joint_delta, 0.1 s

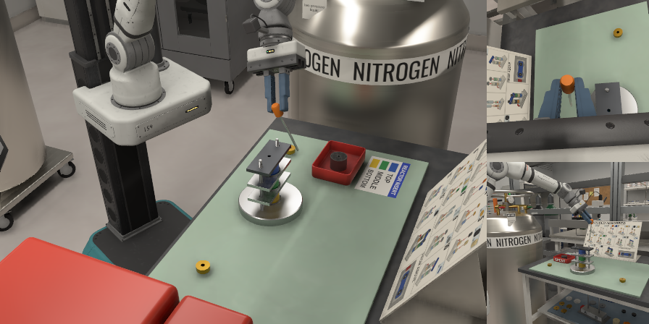R joints -5 25 83 -39 48 -85, 735 -42 303, 50 -43 -76, -85 -44 -30, 16. Torso joints 496. Base. Camera 1519 -741 900, -65 50 -57, 64 77 -5

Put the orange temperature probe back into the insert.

R473469546432527489492 B500500500
